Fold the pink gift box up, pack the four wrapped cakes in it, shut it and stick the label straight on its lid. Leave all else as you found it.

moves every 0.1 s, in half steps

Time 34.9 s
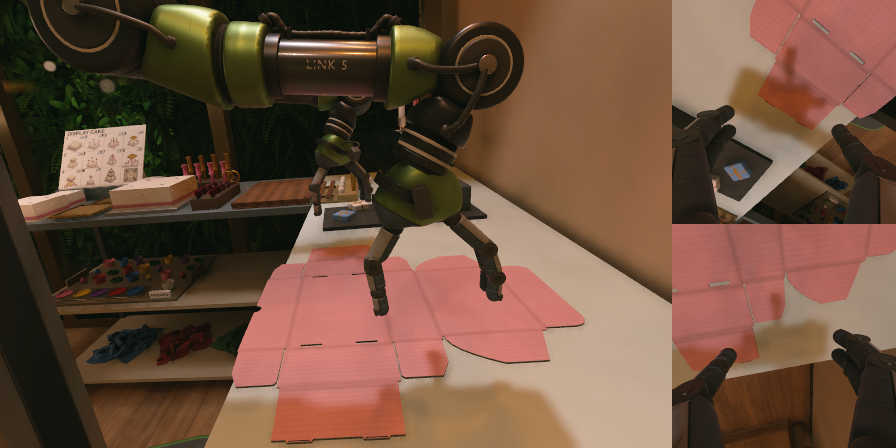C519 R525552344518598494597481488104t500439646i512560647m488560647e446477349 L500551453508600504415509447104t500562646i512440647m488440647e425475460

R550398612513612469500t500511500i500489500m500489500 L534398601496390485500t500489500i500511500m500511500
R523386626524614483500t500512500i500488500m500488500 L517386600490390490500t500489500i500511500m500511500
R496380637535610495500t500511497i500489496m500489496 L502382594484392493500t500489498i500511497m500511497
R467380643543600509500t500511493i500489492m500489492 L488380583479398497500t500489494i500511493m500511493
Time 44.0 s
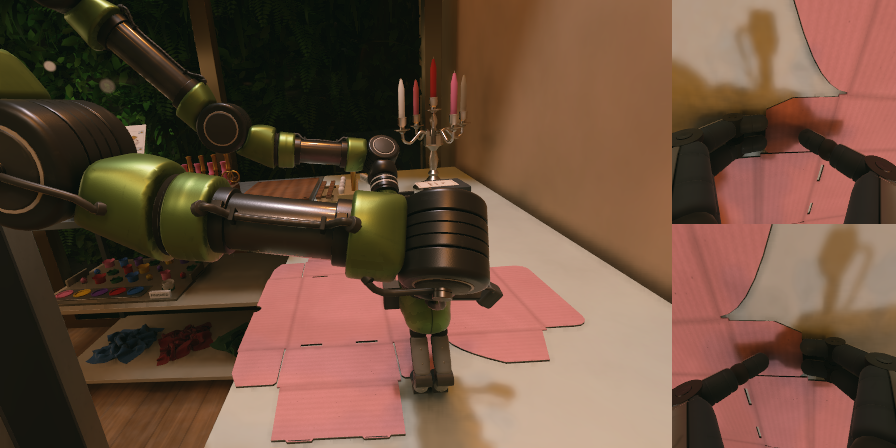C519 R520583348501599515498515401030t500477629i512524631m488524631e436507330 L522583432500599485498485401030t500523629i512476631m488476631e439507451

R495486507496500501500 L495486494504500502500i500502500m500501501
R495478507493500501500i500498500 L495478494508500501500m500502500
R495468509490500500500m500497499 L495468491510500500500i500503499
R496458514484500500500i500496499m500496499 L496458485514500499500m500503499
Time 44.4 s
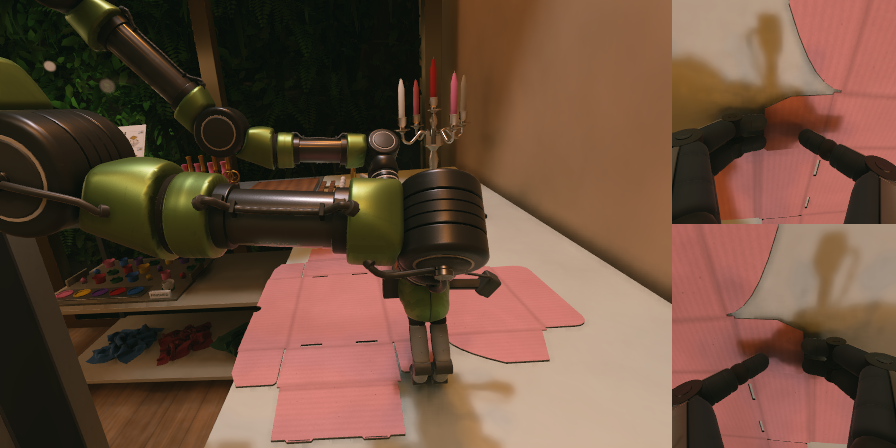C519 R520580349500599511498511401031t500477629i512525632m488525632e434509331 L522580432500600490498490401031t500523629i512475632m488475632e437509450

R495454522482500500500i500496498 L495454478517500499500i500504498m500504498
R497454531478500502500i500495498m500495498 L496454470520500499500i500505498
R498458538478498502500i500495497m500494498 L495458463521500501500m500505498
R497464541480500501500i500494497m500494497 L495464460521500501500i500506497
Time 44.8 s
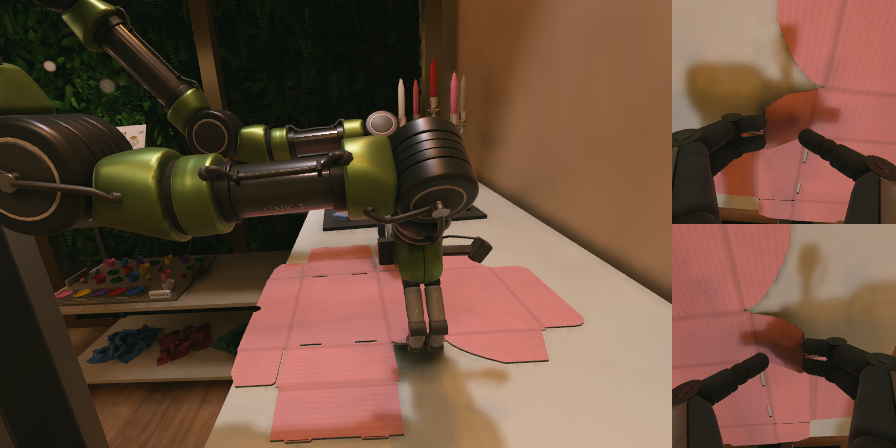C519 R520572353500600498498498400031t500477629i512525632m488525632e433510335 L521572428500600502498502400031t500523629i512475632m488475632e435510446

R497472525492500499500i500493497m500493497 L495472475508500501500m500506497
R498480494511500501500 L497480505488500502500i500507498m500506498
R497498461528500500500 L482496538474500500500i500506498m500505498
R497520443538500500500i500498500m500498500 L456510560473500496500i500502500m500502500
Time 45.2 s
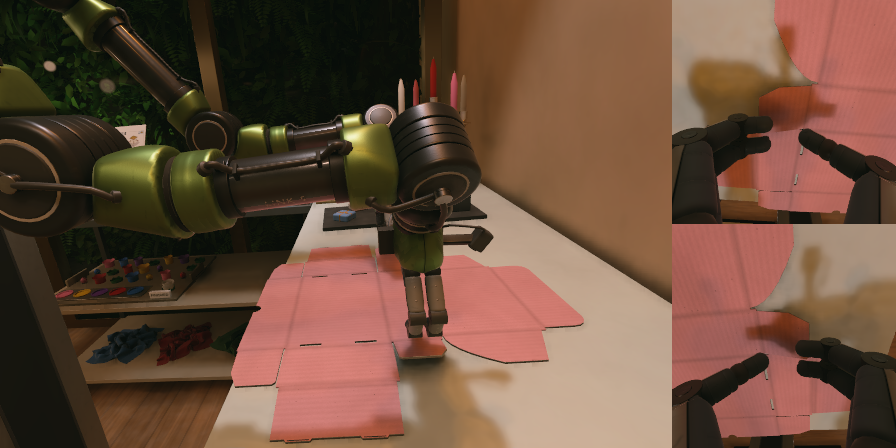C519 R520570351500600504498504400025t500477629i512519629m488519629e433510335 L520570429500600497498497400025t500523629i512482629m488481629e435511446

R495540447538500500500i500502501m500502501 L431528561482500494500i500498501m500498501
R494552464533500499500i500503501m500503501 L418542552489500493500i500496501
R494554484524500498500i500503501m500503501 L428550538m500497501
R497550500517500499500 L445554527
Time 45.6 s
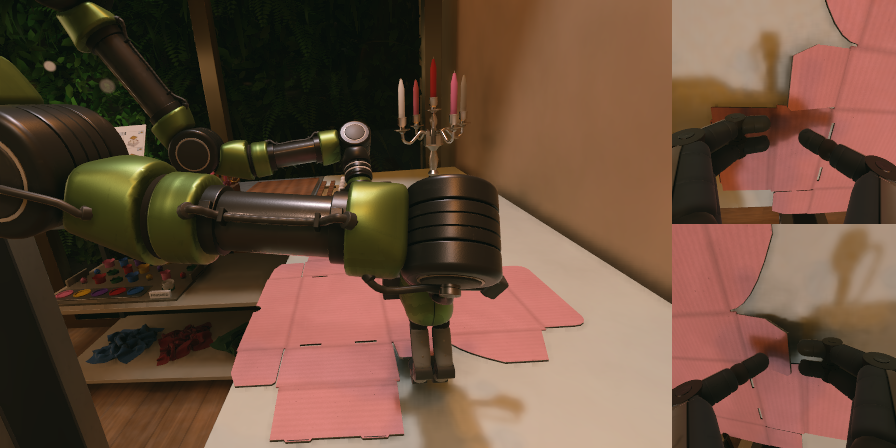C519 R519579346500597523498523403028t500477629i512521630m488521630e435508328 L508577437504599490498490401027t500523629i512478630m488478630e422518451

R501536507510500500500 L467552519
L479546512
R499508511 L485534507
R496502524
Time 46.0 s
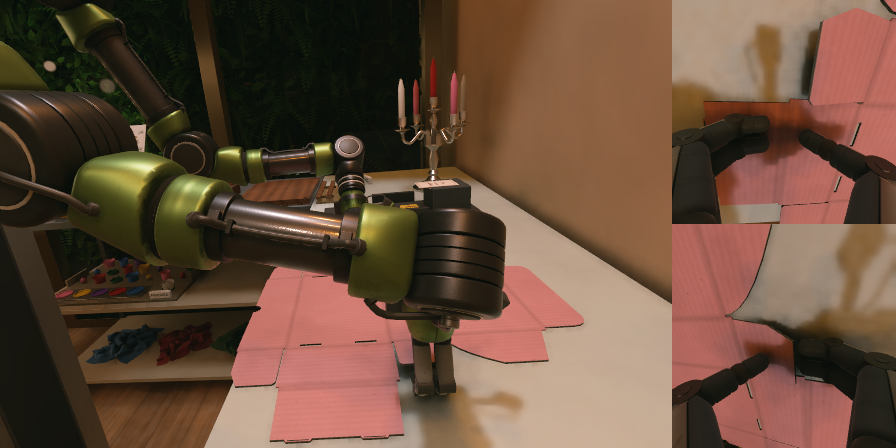C519 R520582348500597526498526403028t500477629i512522630m488522630e438506327 L505583440504599490498490401027t500523629i512479630m488479629e418520451

R495490532507500499500
R497464528520500499500 L493510501498500501500i500499502
R500446528526500500500 Lm500498503
R500440538520500499500 L494508499i500498502m500497504
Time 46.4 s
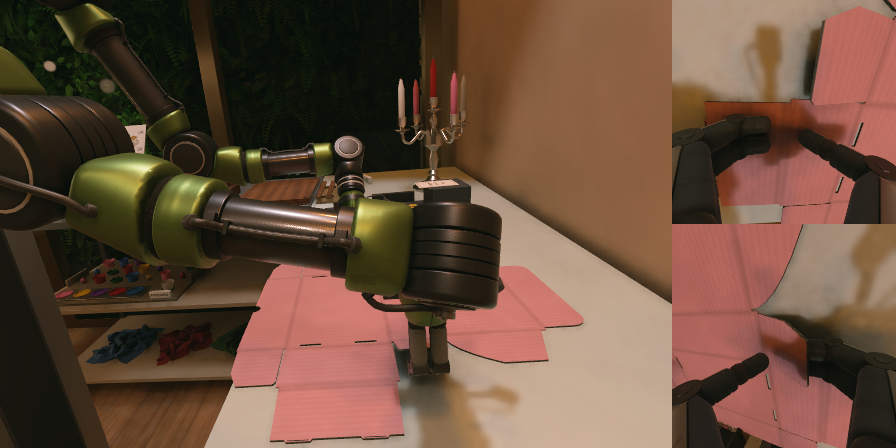C519 R520577353500594535498535406028t500477629i512522630m488522631e437506328 L505583440504599490497490401026t500523629i512479629m488480628e418520451

R499448552 Li500497503m500496504
R499462565 Lm500496505
R499478571 Lm500495505
R499492571 Li500497503
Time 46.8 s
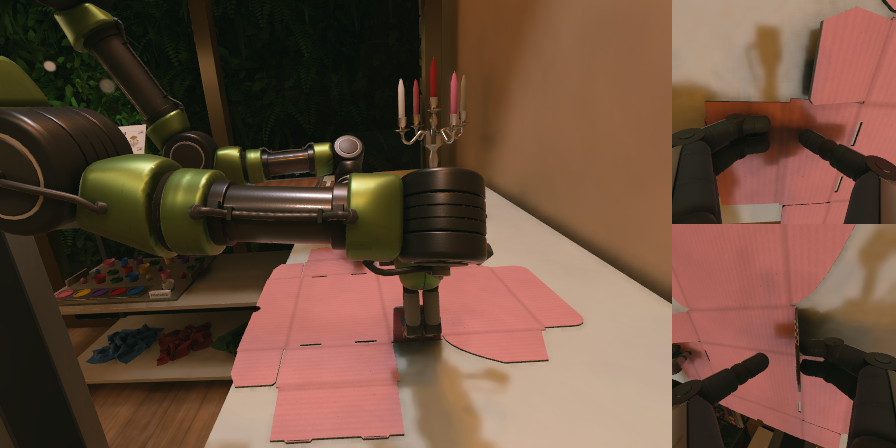C519 R520571363500593538498538407029t500477629i512522631m488522631e435508331 L505583440504599490497490400026t500523629i512479630m488480629e418520451

R499508565
R500518557 Lm500494505
R500526547 Li500496502
R500528538503500500500
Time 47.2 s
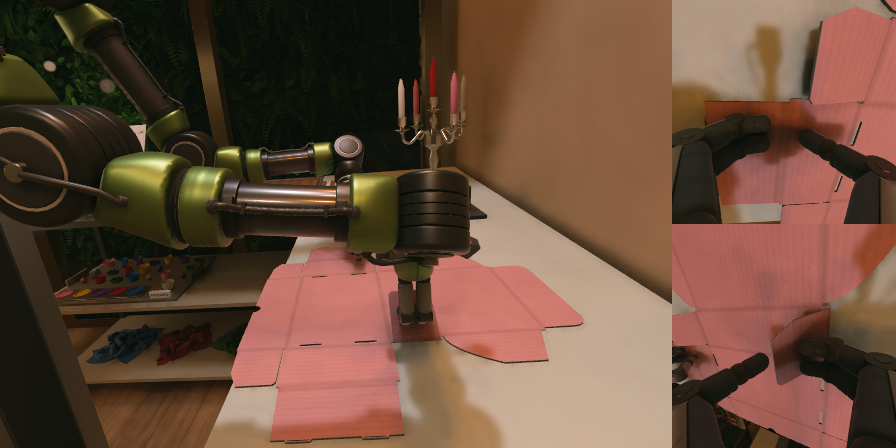C519 R520574373500593538498538407028t500477629i512522630m488522631e435508335 L505583440504599490497490400027t500523629i512479630m488479630e418520451

R498528530504500499500 Lm500493505
R499526524506500498500 Li500496502
R498524517504500499500 Li500495502
R499522511 Lm500492505
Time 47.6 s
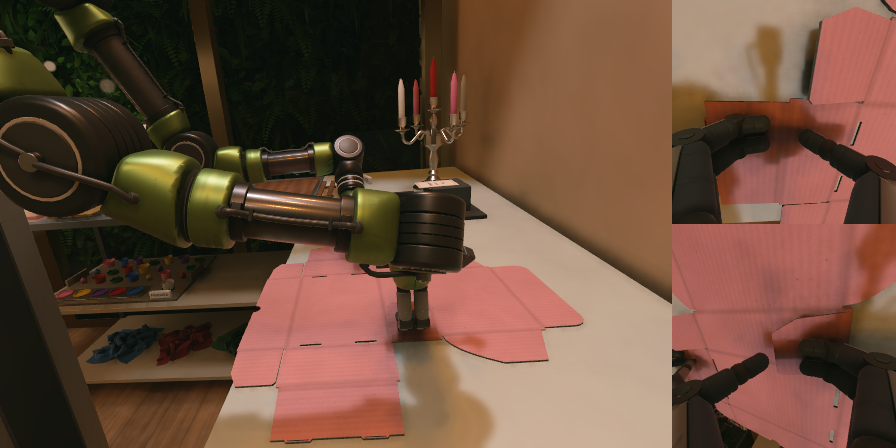C519 R520579376501592540499540408028t500477629i512522630m488522630e437506337 L505583440504599490497491400027t500523629i512478631m488479630e418520451

R499518508
R499514506 Lm500492505
Lm500492505
R497508503 Lm500492505
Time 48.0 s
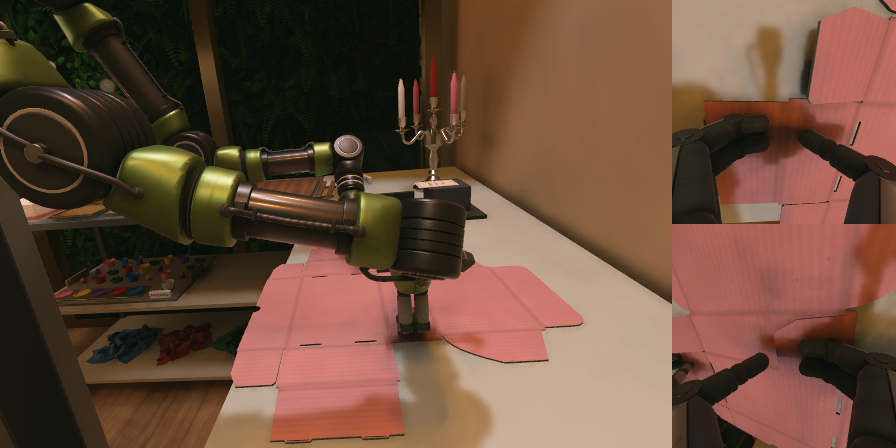C519 R520580377501592540498540408028t500477629i512521630m488522630e439505337 L505583439504599490497491400028t500523629i512477631m488479630e418520451

Ri500501501 Lm500491505
R497508503503500500500
Rm500501502
Ri500502502
L497510503i500497502m500491506
L507492502
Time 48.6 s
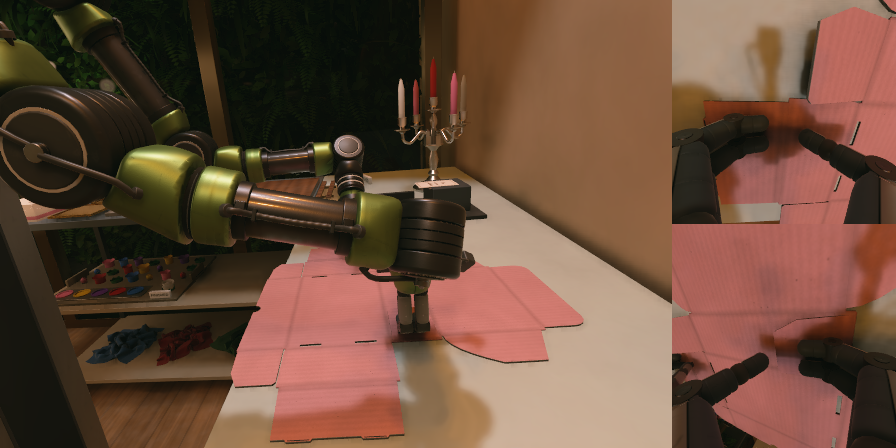C519 R520580377501592540498540408027t500477629i512521630m488521630e439505337 L505583439504599490497490400028t500523629i512477631m488478630e418520451

Rm500502502 L524474501
Ri500503502 L552466494494500502500i500498501m500491505
Rm500502503 L575466485488500505500i500502499m500496501
Ri500503503 L581478475481500505500i500503498m500505496
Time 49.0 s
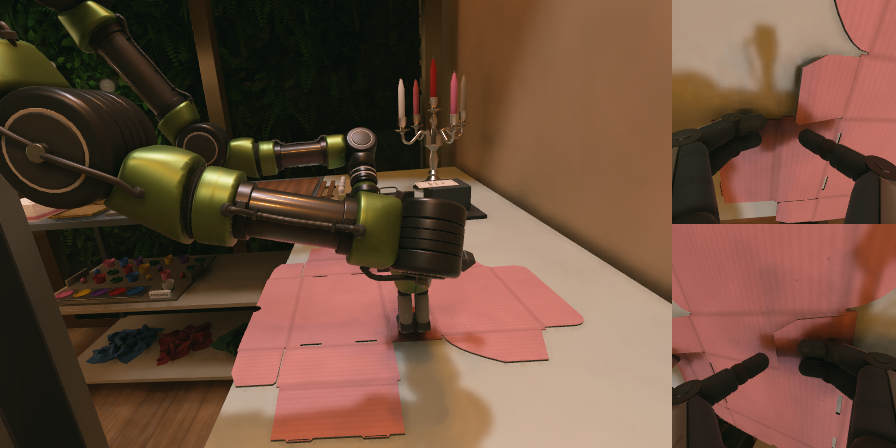C519 R521580377501592540498540408028t500477629i512521630m488521630e439505337 L514578438502599486498486401033t500523629i512475632m488470635e426516452

L571492470478500505500m500507495
Rm500503503 L544514474480500504500m500506496
L521530478483500501500
Ri500504503 L504530476m500502499
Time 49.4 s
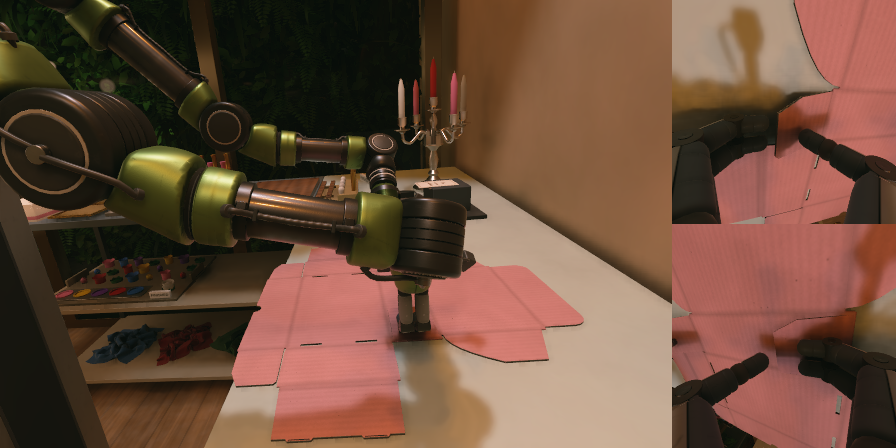C519 R521580377501592540498540408027t500477629i512521630m488521630e439505337 L521581433499597475498475403029t500523629i512477631m488477631e439506454

Rm500504503 L499516467492500499500
L499484470486500499500m500501500
Ri500504503 L498458473476500499500
Ri500505503m500504503 L497444468477500501500
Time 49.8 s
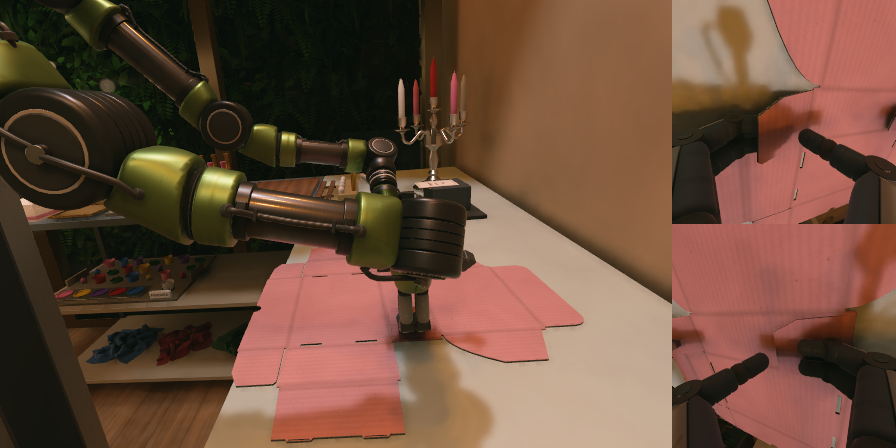C519 R521580377501592540498540408027t500477629i512521630m488521630e439505337 L521578428500594466498466406028t500523629i512477631m488478631e440506453

L497444456
Rm500505503 L497456440
L495470431
Ri500505503 L497486430
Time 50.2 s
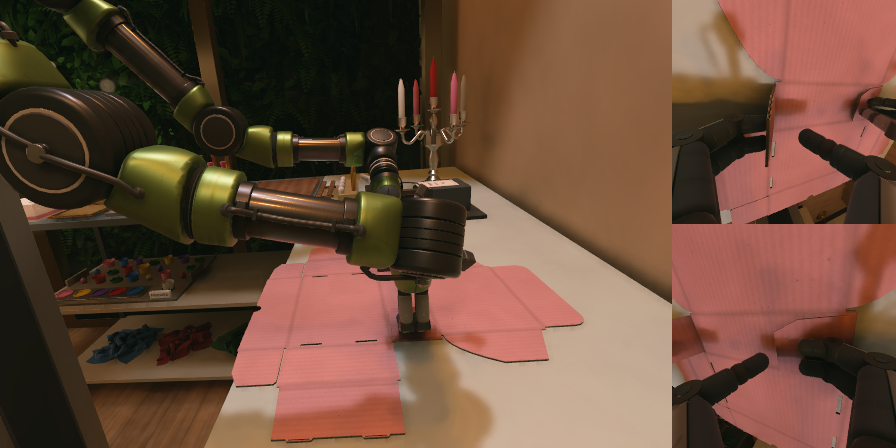C519 R521580377501592540498540408028t500477629i512522630m488522630e439505337 L521571419499593463498463407028t500523629i512477631m488477631e437508451

L498500432i500501500
Rm500505503 L497514440
L498524447
L497528458497500500500
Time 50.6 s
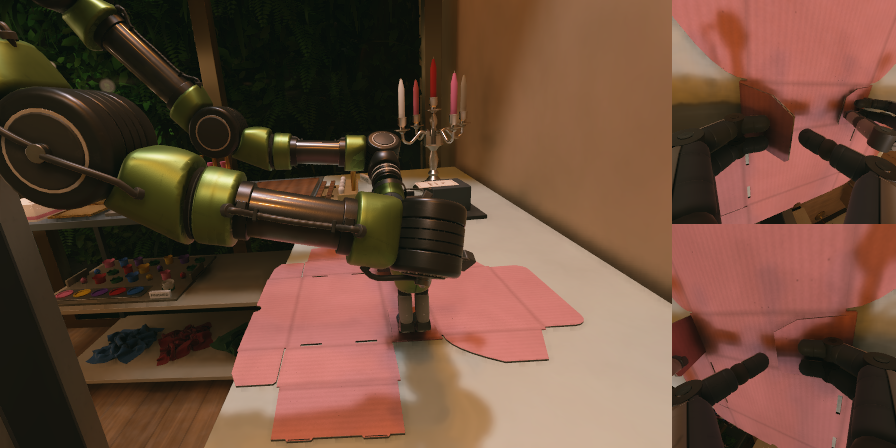C519 R521580377501592540498540408028t500477629i512522630m488522630e439505337 L521573409499593463498463407028t500523629i512478630m488478631e437509446

Ri500506503 L498530466
L498528476494500499500
L499526480494498499500
Rm500506503 L500522487
